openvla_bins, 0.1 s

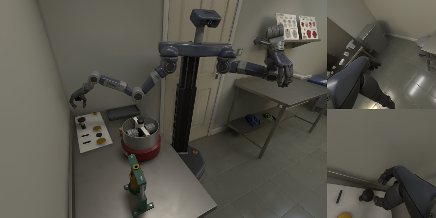R -575 -19 1058, -12 86 49, -98 -3 -19, 39, tips 15 20 124, 24 73 125, 7 74 125, -10 40 66, -21 39 60. L 542 -143 773, -4 87 49, -12 -50 86, 96, tips 15 12 123, 21 -106 124, 4 -106 125, -13 -107 122, -28 -104 102. Base. Camera 734, 4 -87 -49

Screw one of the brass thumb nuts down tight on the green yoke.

117 130 142 127 129 130 103 128 128 128 128 128 128 128 128 128 128 128 128 128 128 128 128 128 128 128 128 128 255 128 128 128 128 128 128 128 128 128 128 128 128 128 128 128 128 128 128
